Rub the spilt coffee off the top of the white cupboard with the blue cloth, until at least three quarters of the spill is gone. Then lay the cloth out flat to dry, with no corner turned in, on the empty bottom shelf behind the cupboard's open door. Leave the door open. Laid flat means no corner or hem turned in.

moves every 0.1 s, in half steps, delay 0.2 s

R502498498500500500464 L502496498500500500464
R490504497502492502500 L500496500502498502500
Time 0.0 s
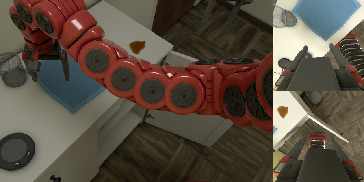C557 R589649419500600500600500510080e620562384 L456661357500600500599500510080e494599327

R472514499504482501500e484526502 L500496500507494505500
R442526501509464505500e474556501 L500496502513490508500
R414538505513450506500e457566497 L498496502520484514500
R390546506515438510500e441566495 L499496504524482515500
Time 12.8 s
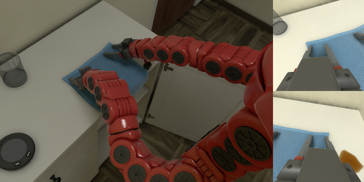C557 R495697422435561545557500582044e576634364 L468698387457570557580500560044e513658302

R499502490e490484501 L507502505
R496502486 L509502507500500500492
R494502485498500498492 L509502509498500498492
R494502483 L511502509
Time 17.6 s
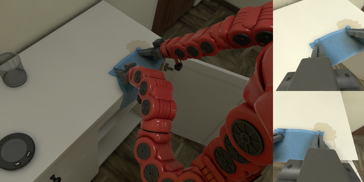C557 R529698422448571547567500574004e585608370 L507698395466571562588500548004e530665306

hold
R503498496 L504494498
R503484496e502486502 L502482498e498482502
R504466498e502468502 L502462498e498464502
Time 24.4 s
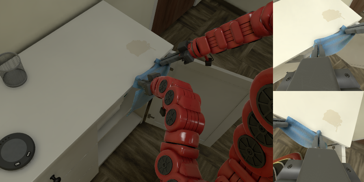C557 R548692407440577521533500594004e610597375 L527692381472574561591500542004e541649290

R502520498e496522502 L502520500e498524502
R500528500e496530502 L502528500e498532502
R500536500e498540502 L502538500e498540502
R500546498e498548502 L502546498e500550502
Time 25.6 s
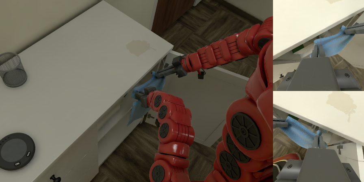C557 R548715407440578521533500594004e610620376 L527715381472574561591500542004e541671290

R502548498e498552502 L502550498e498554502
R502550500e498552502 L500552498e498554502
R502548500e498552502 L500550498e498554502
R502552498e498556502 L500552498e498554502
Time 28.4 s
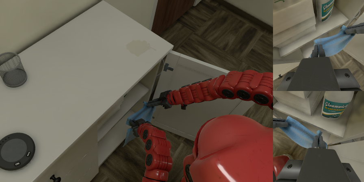C557 R548779407440578521533500594004e610683376 L527779381472574561591500542004e541734290

R502548498e498550500 L500548498e498552500
R502546500e498550500 L500548500e498554502
R502542500e496544499 L500542500e498552502
R500534500e496536499 L502532500e500544502
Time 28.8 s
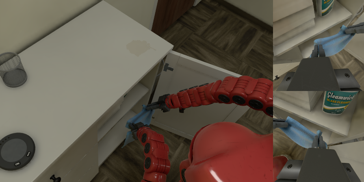C557 R548788407440577521533500594004e610691375 L527787380472574561591500542004e541743290

R500524498e498528498 L502524500e500532502
R500516498e498518500 L502516500e500520502
Re500510502
hold
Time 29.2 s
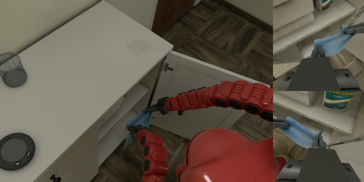C557 R548792407440577521533500594004e610696375 L527791381472574561591500542004e541749290

hold
hold
R502500498
R502504498e500508502 L500504500e498506500
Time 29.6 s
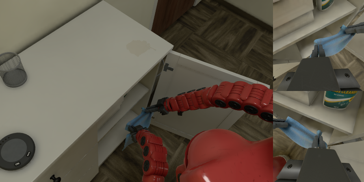C557 R548792407440577521533500594004e610697375 L527792380472574561591500542004e541749290

R502516498e500518502 L500514500e498518500
R500530498e498532502 L500530500e498532500
R500544498e498546502 L502544498e500544500
R500556498e502558504 L502556498e500552500
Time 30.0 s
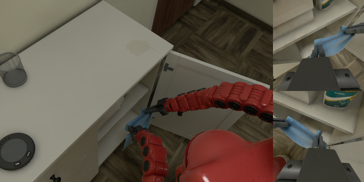C557 R548795407440578521533500594004e610699375 L527794381472574561591500542004e541751290

R502562498e503564506 L502562498e500556498
R502558500e502562504 L500558500e498556500
R502554500e500556502 L500554500e498556502
R500550502e500554502 L500552500e498556502
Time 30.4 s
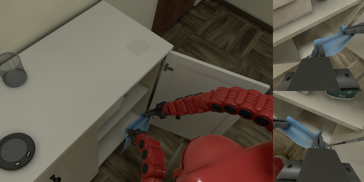C557 R548805407440578521533500594004e610710376 L527804381472574561591500542004e541760290

R500554500e500558502 L500556498e500556500
R500552500e500554502 L500554498e500554500
R502548498e500552500 L502550498e500552500
R502546498e498550500 L502548500e498552502
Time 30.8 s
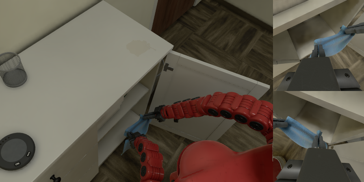C557 R548814407440578521533500594004e610719376 L527814380472574561591500542004e541770290

R502552500e500554502 L500552500e498554502
R500554500e498556502 L500552500e498554502
R500554500e500556502 L500554500e500554500
R500548498e498550500 L502548500e500552500
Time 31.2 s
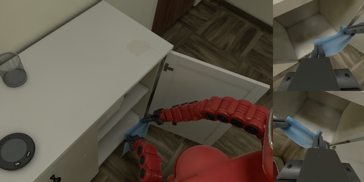C557 R548823407440577521533500594004e610728376 L527823381472574561591500542004e541779290

R502546498e500550500 L500548500e500552500
R502546498e500550500 L500548498e498552500
R502546500e498548500 L500546498e498552500
R500538500e496540499 L502538500e498548502
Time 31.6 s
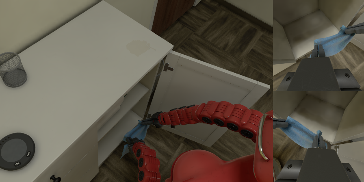C557 R548832407440578521533500594004e610736376 L527831381472574561591500542004e541787290

R500526500e496528499 L502524500e500536502
Re498514498 Le500518502
hold
hold
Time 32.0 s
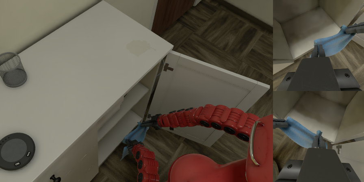C557 R548837407440577521533500594004e610742375 L527837380472575561591500542004e541794290

hold
R500498498
hold
L500498500
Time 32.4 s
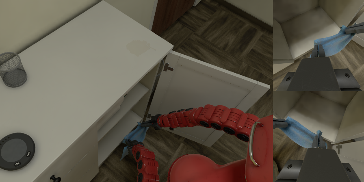C557 R548837407440577521533500594004e610742375 L527837380472574561591500542004e541794290

hold
hold
hold
R498498500 L498498500
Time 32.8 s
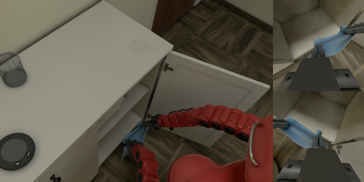C557 R548837407440577521533500594004e610742375 L527837380472574561591500542004e541794290

R485500508500502502500 L485500508502500502500
R464502517503506506500 L466504516
R437504528505512509500 L439508530504498503500
R418508538506518513500 L418512536504496503500
